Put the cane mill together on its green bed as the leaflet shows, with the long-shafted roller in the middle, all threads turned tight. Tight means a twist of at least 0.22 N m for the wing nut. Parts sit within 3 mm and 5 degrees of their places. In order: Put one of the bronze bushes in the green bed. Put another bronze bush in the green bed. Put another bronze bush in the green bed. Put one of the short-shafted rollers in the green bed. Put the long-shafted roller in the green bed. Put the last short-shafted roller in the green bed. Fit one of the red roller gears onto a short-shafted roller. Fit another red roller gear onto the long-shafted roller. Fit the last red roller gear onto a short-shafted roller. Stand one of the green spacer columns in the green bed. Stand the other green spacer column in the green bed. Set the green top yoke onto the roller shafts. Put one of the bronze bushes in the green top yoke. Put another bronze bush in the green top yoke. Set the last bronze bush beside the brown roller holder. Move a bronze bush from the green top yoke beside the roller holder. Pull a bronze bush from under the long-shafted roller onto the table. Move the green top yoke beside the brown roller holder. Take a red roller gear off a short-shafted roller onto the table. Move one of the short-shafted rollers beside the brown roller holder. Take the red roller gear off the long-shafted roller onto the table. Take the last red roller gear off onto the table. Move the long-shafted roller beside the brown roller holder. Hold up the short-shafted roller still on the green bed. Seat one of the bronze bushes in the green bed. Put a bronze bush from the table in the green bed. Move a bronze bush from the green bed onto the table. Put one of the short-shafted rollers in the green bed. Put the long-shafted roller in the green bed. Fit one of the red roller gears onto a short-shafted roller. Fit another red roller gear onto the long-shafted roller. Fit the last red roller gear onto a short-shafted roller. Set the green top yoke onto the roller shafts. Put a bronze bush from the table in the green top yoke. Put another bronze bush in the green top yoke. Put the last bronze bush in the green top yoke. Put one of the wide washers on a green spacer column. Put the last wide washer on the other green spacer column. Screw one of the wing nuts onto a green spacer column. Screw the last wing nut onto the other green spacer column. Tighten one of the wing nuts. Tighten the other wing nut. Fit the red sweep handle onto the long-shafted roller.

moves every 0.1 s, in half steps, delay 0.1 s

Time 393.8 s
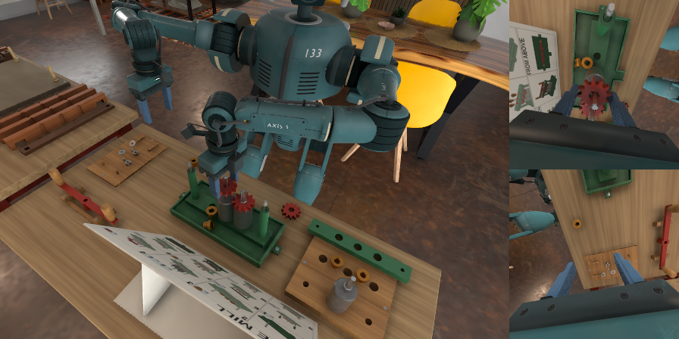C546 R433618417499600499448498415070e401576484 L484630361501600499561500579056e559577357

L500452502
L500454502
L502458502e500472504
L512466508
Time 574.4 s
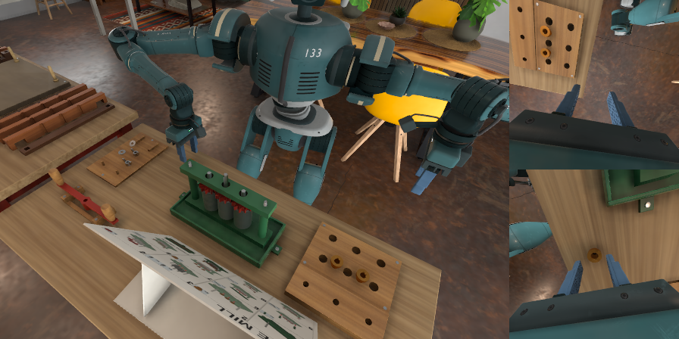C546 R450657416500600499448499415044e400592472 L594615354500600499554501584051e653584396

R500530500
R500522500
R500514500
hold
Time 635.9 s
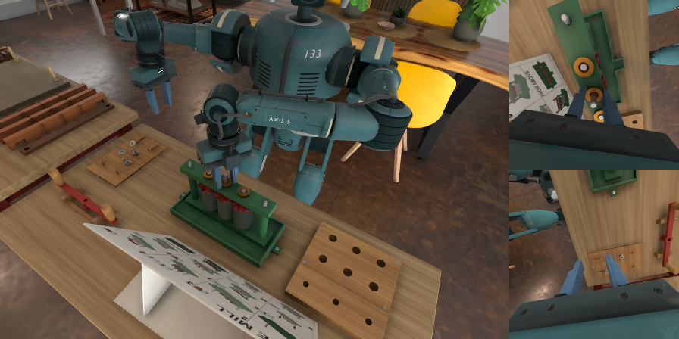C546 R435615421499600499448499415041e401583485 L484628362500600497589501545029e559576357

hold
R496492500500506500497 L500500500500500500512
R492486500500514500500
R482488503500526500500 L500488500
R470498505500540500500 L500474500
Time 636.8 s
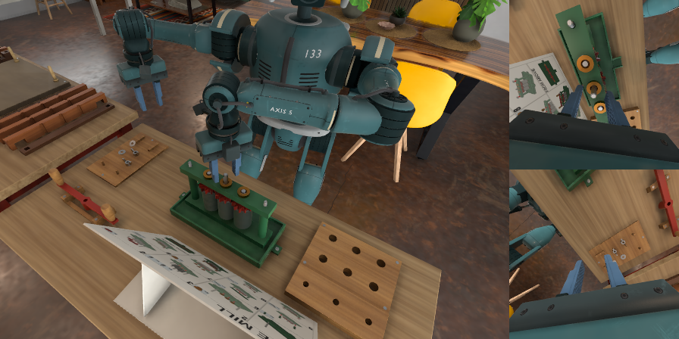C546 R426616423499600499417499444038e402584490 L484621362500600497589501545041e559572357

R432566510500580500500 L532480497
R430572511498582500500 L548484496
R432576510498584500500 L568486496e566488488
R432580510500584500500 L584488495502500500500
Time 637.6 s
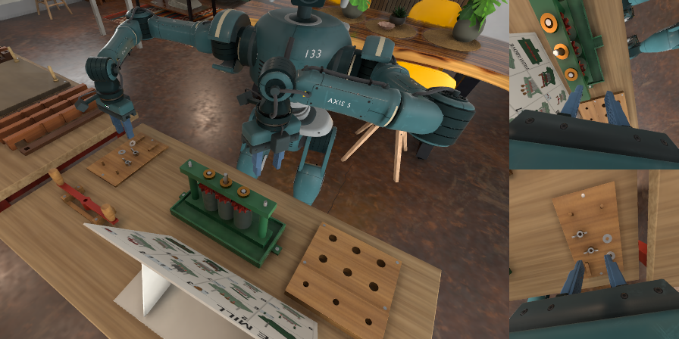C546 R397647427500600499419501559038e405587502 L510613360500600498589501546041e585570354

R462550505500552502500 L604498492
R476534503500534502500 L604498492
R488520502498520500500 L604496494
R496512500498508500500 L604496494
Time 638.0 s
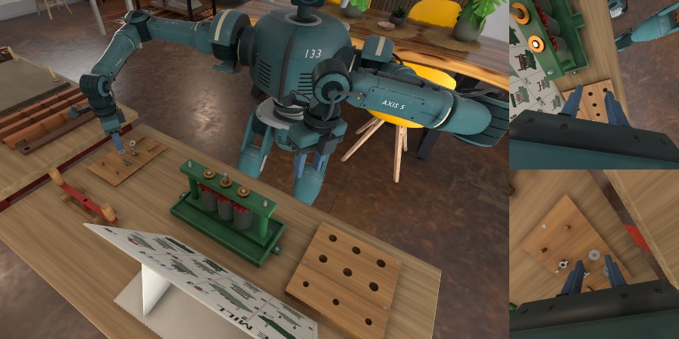C546 R388659428499600500449500586038e405588500 L533612359500600498589501546041e608572357

R498506500500502500500 L604498492
L604500492
L604500494
L604500494
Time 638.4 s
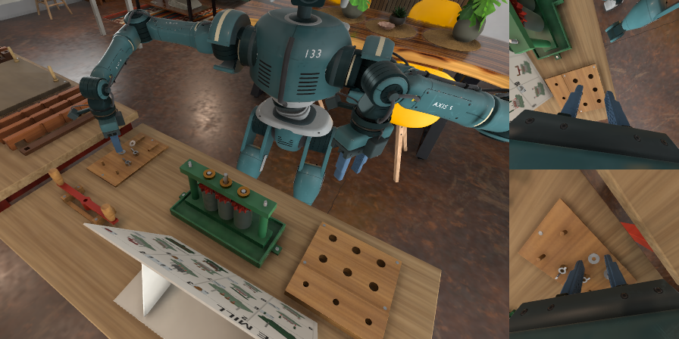C546 R388660428500600499453501588038e404588500 L556612357500600498589501546041e628577367

L604502492
L602504492
L596504495
L586506495
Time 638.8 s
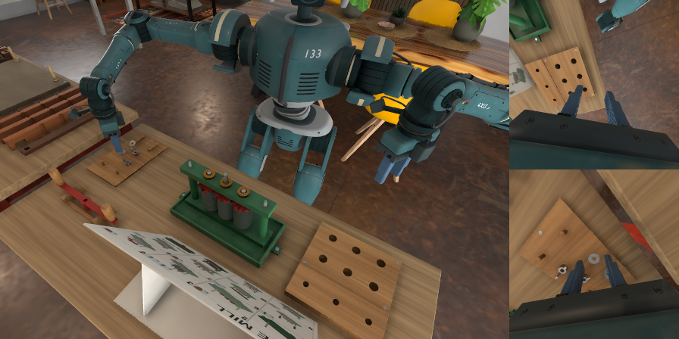C546 R388660428500600499453501588038e404588500 L578612356500600499589501545041e645582383

L564506496
L540508497
L522508497
L510506500
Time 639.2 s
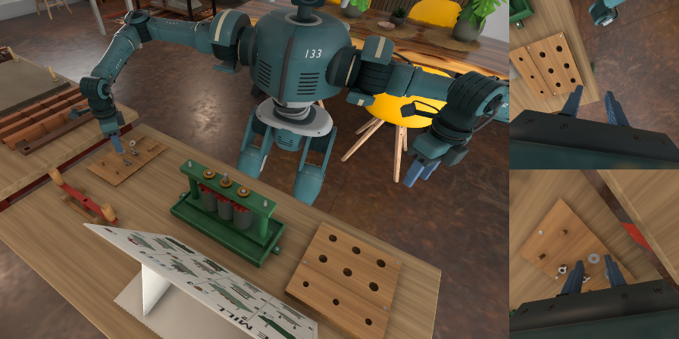C546 R388660428500600499453501588038e404588500 L593614355500600499589501546041e652584394

L504504500
hold
hold
hold
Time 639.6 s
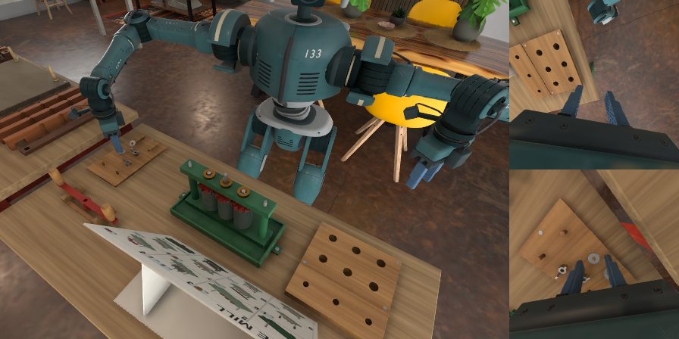C546 R388660428500600499453501588038e404588500 L594615355500600499589501546041e653585396

R504510502
R508520502
R506526502
R502524500
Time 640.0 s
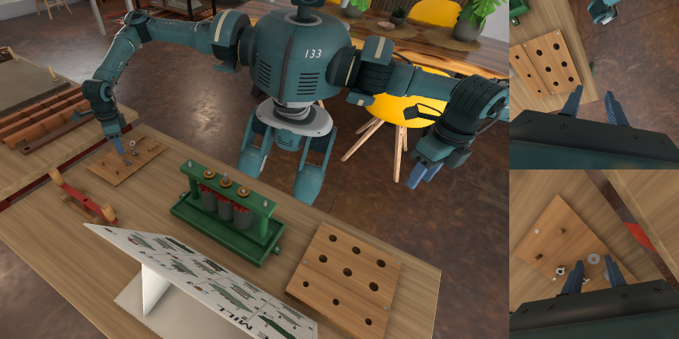C546 R389663428500600499453501588038e404588500 L594615355500600499589501546041e653585396

R500518500500500502500
R500510500
R500504500
hold
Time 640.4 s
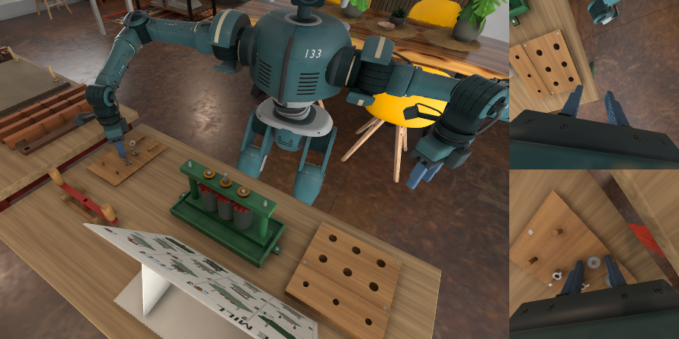C546 R389666428499600499453500588038e404588499 L594615355500600499589501546041e653585396

R500500500500500500462
hold
hold
hold
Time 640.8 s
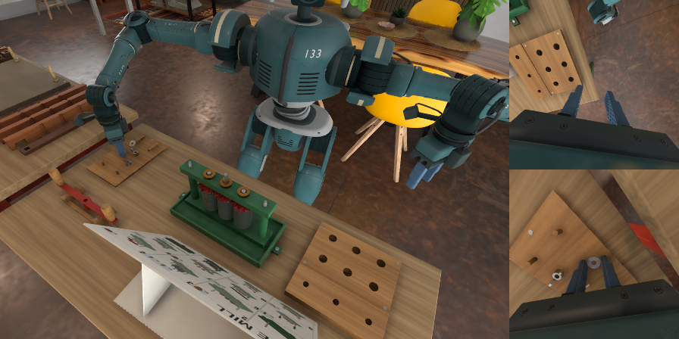C546 R389666428499600499453500588023e404589499 L594615355500600499589501546041e653585396

hold
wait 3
R500488500
R502472500
R504460498
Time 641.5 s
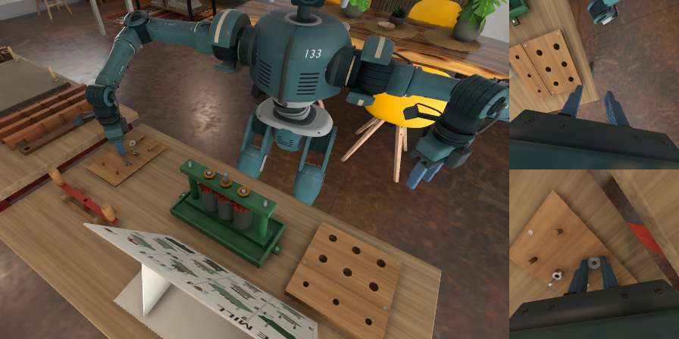C546 R389665428499600499453500588022e404588499 L594615355500600499589501546041e653585396

R508456498
R512454496
R516454493
R522458491500498498500
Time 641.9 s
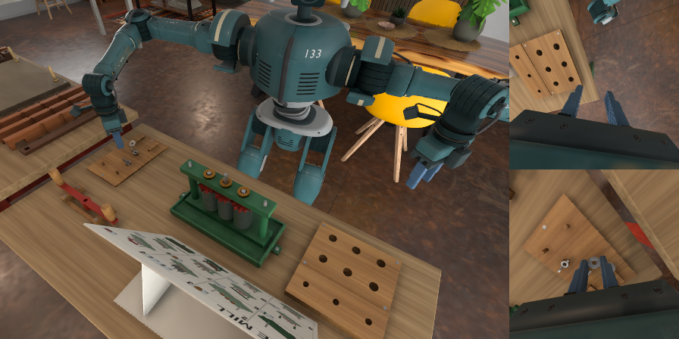C546 R390656428499600499453500588022e405587501 L594615355500600499589501546041e653585396

R526460489
R532462487500498500500
R535464485500498500500
R541464483500496500500
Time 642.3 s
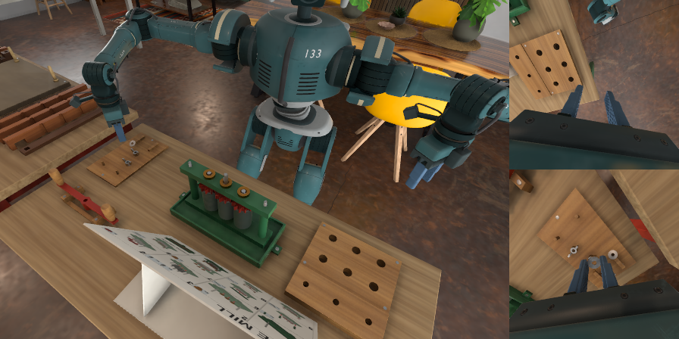C546 R396647426499600499452500587022e405587501 L594615355500600499589501546041e653585396

R545466480
R549470478500496500500
R553470474500496498500
R559470470500496498500
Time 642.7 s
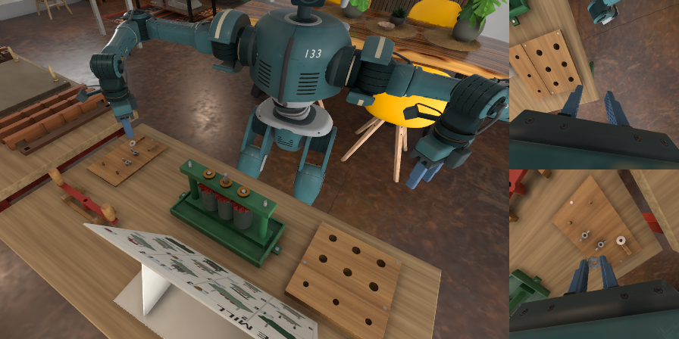C546 R406640422499600499449500586022e404587497 L594615355500600499589501546041e653585396

R565472468500496500500e488494454 Le502500500
R571474463500496500500
R575474459500496500500
R580476455502494498500
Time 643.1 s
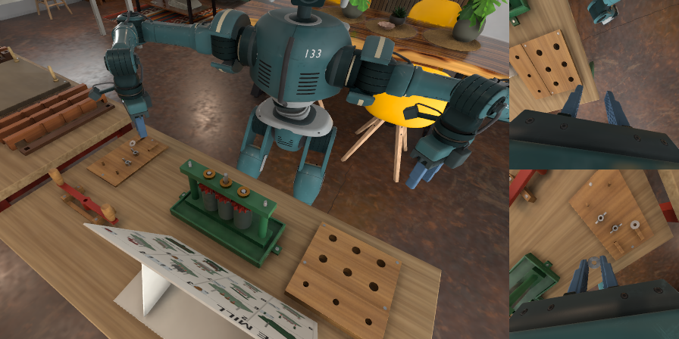C546 R419633415499600499447501585022e401586488 L594615355500600499589501546041e653585396

R584476451500494498500
R586476449500494500500
R588478447500494500500e508486398
R590480443500494498500e516482395
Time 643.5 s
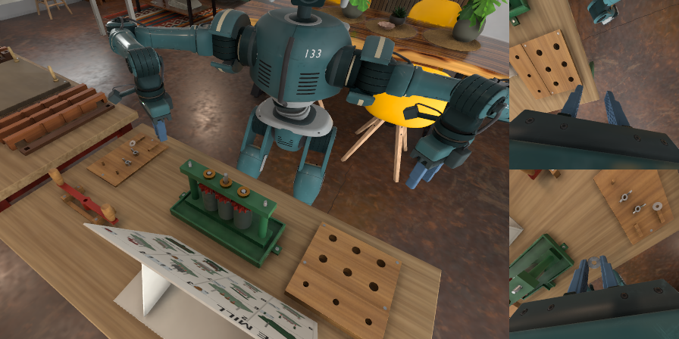C546 R437628405499600499443500582022e400585469 L594615355500600499589500546041e653585396

R590480441500494498500
R590482441500494500500
R588484439498494500500
R588484437498494500500
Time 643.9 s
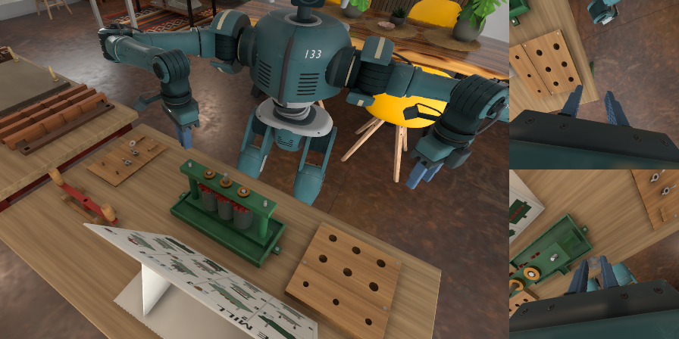C546 R457624392499600500440500580022e406582445 L594615355500600499589500546041e653585395

R586486437500494498500
R586488435500494498500
R584488433498494500500
R584488433498494500500
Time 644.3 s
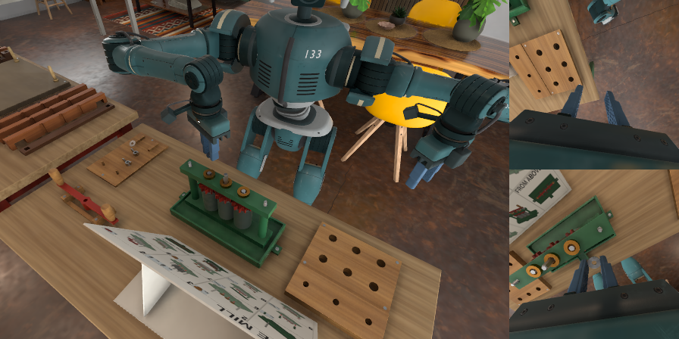C546 R476621378500600500436500577022e418579424 L594615355500600499589500546041e653585395

R582490431498494500500
R580492429498494500500
R576494429498494500500
R568498432498494498500
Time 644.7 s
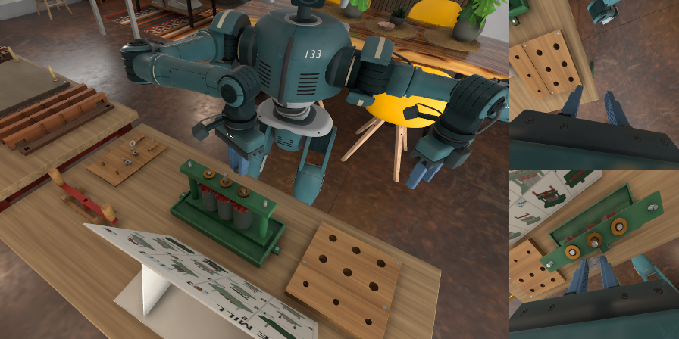C546 R494619363499600500433500574022e436577409 L594615355500600499589500546041e653585395

R558502440498494498500
R542504452
R529506465498496500500
R515506477
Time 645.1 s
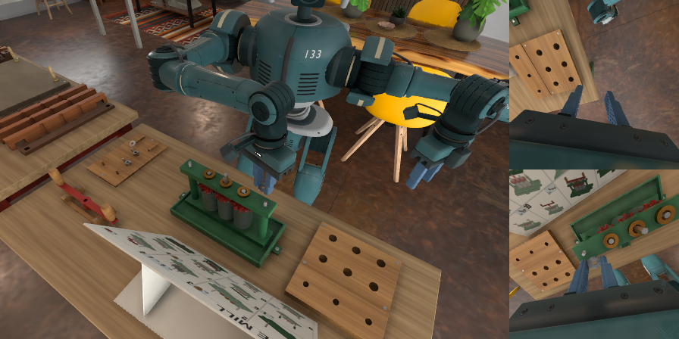C546 R507619351500600499430500571022e452576401 L594615355500600499589500546041e653585395

R508506490
R502504496500500500500
hold
hold
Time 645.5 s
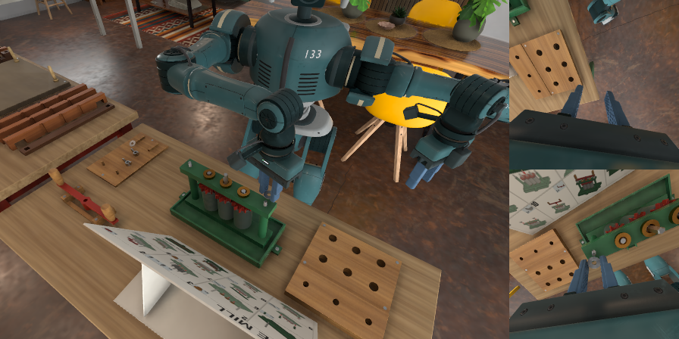C546 R509620348500600499429501570022e456576400 L594615355500600499589501546041e653585395

hold
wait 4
R496502496
R494506494
R492508496
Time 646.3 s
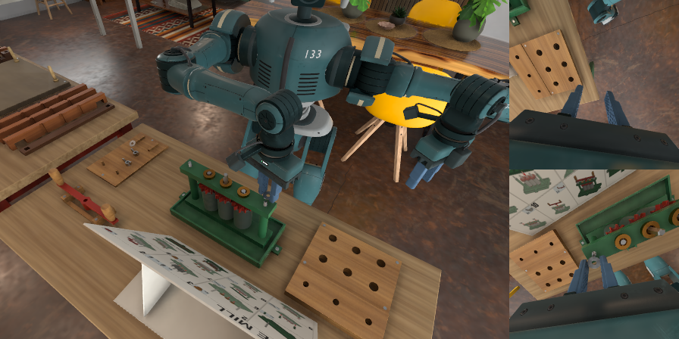C546 R509620347500600499429501570022e456576400 L594615355500600499589501546041e653585396

R494508496
R498508498
R500510500
R500512500
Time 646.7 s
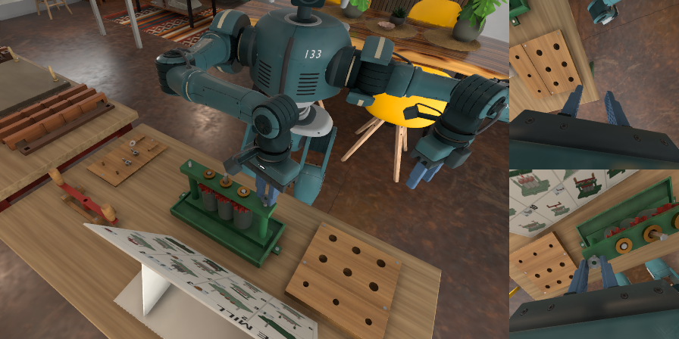C546 R508622347500600499429501570022e456577400 L594615355500600499589501546041e653585396

R500510500500508502500
R500508500500520500500
R500506500500528500500
R500506500500534500500
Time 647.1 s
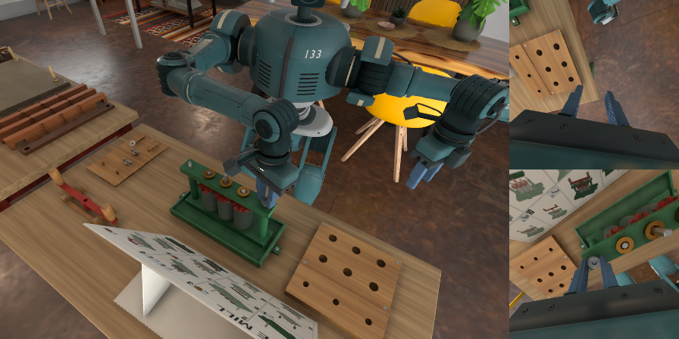C546 R508624346500600499436500577022e456578400 L594615355500600499589501546041e653585396

R502506502500532500500
R500508502500522500500
R500508500500510500500
R500510500
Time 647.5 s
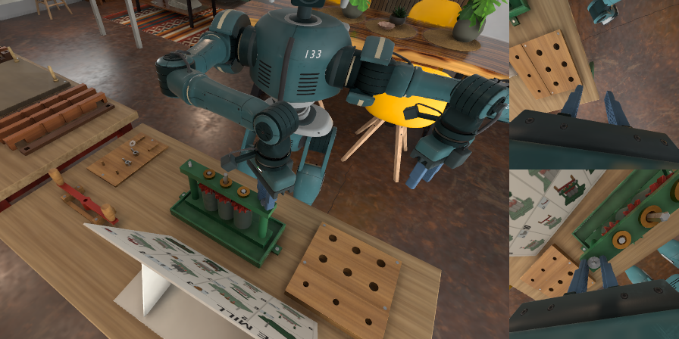C546 R508625347499600499452500588022e455579400 L594615355500600499589501546041e653585396

R500510500
R500510500
R500506500
hold
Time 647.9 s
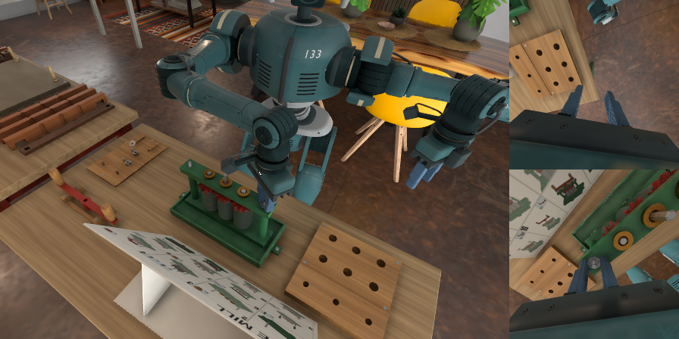C546 R508627347499600499453500588022e455580400 L594615355500600499589501546041e653585396

hold
R500504500500500500513
hold
hold
hold
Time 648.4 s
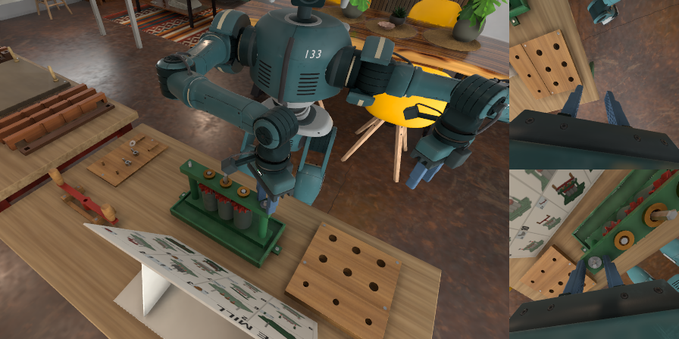C546 R508627346499600499453501588035e455580400 L594615355500600499589501546041e653585396

R498496502
R498484502
R498468502500500500503
R496458502
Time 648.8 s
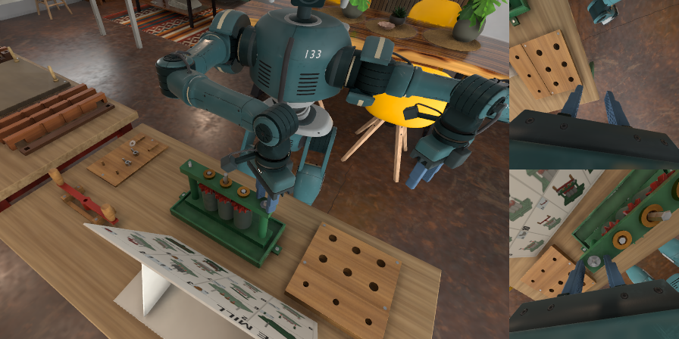C546 R508625347499600499453500588036e455579400 L594615355500600499589500546041e653585396

R492456504
R488460508500498500500
R482468513
R477472517500496500500
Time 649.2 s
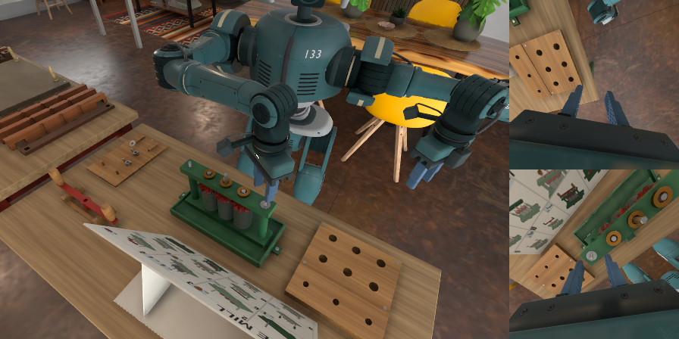C546 R506616348499600499452501588038e454575401 L594615355500600499589501546041e653585396

R471478521500496500500
R467482525502494500500
R463486529502494500500
R459490531500494500500
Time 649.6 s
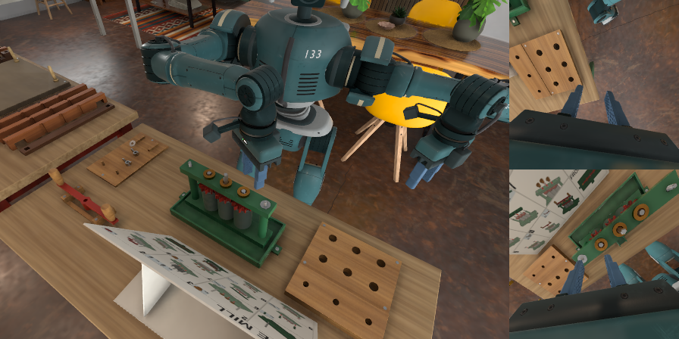C546 R499612353499600499449500586038e448572404 L594615355500600499589501546041e653585396

R453496534500494500500
R447500538500494500500
R443504542502494500500e441492540
R442508544502492500500e440484548
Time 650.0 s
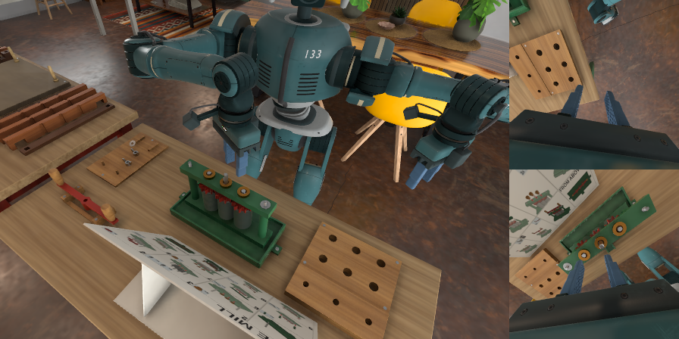C546 R489611361499600499445501584038e436573410 L594615355500600499589501546041e653585396

R438512548500492500500e438496552
R432518552500492500500e438508556
R428522555502490500500
R422524559502490500500
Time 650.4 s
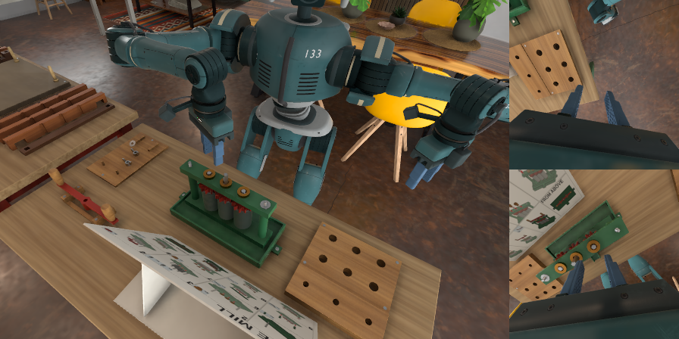C546 R475614371499600499440501580038e423572421 L594615355500600499589501546041e653585396

R420528561502490500500
R418530561500490500500
R418532561502490500500
R418536563506490498500
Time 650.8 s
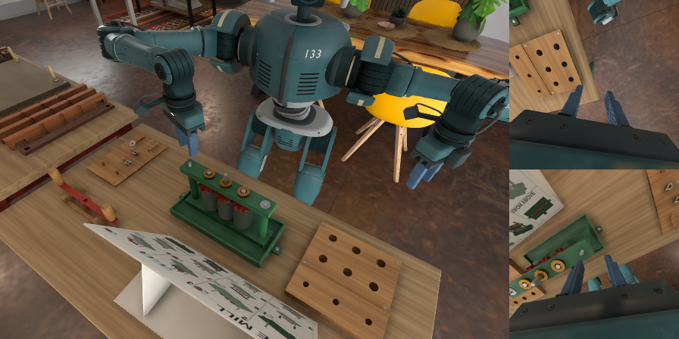C546 R457620385500600499434501575038e409577438 L594615355500600499589501546041e653585396

R420538565510490494500
R420538565512490494500
R420538565512490494500
R420538565512490492500
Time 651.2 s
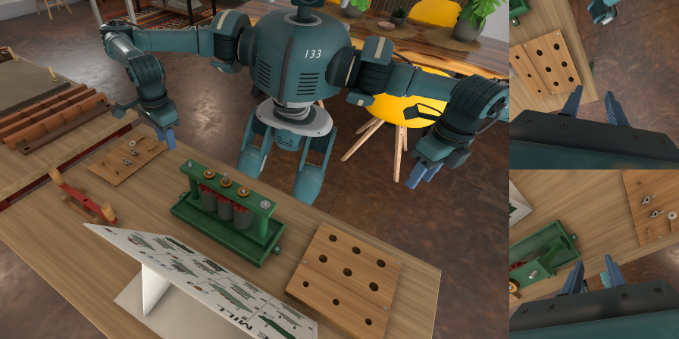C546 R439628399504600506428499570038e402583458 L594615355500600499589501546041e653585396

R422540565514490490500
R422542563516490489500
R422542563516490491500
R422542563514490490500
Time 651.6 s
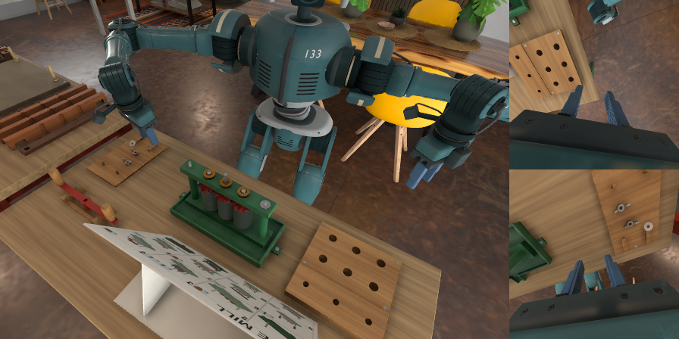C546 R422637412511598517423498564038e400587475 L594615355500600499589501546041e653585396

R424544565514490490500
R424546565514490490500
R430544559514492490500
R438542550514492490500
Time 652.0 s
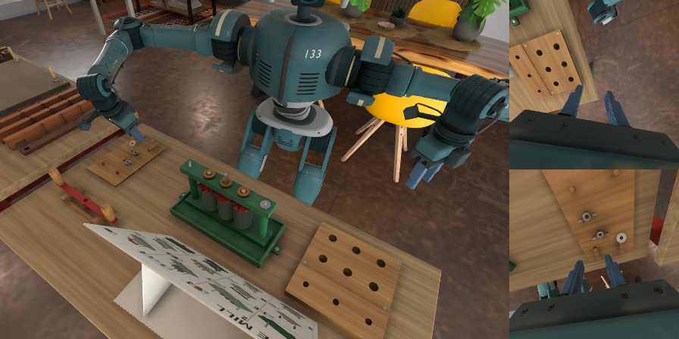C546 R406647426518595527419498558038e401589485 L594615355500600499589501546041e653585396

R449538542512492490500
R461536533510494492500e498500496
R471532525510496494500
R481528517508496494500
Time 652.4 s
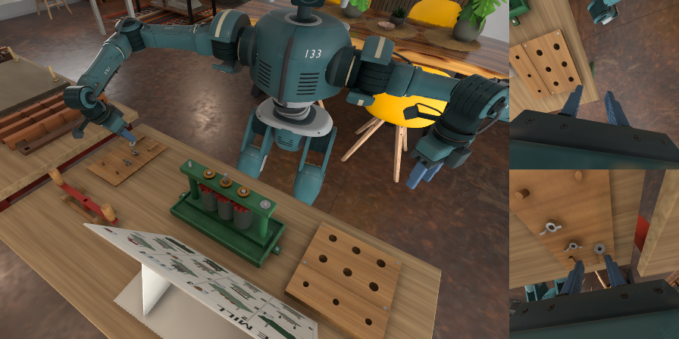C546 R396655435523590536416500554038e401590486 L594615355500600499589501546041e653585396

R490522510506498496500
R496516504
R498508500
hold
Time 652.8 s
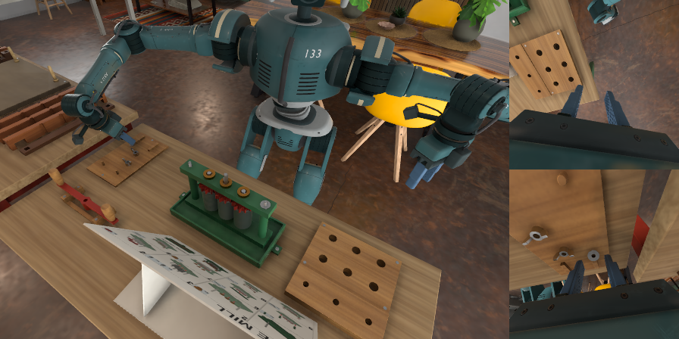C546 R394660437525588540415500553038e401591484 L594615355500600499589501546041e653585396

hold
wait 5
R504508506500500500495
R508516510
R508520512
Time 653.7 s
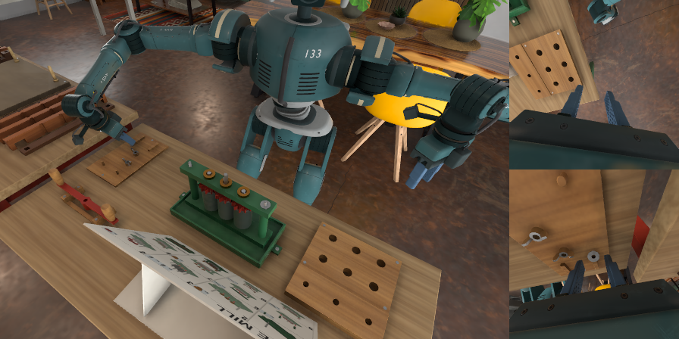C546 R394660437525588540415500553033e401591484 L594615355500600499589501546041e653585396

R506520508
R504516506
R502510504
hold
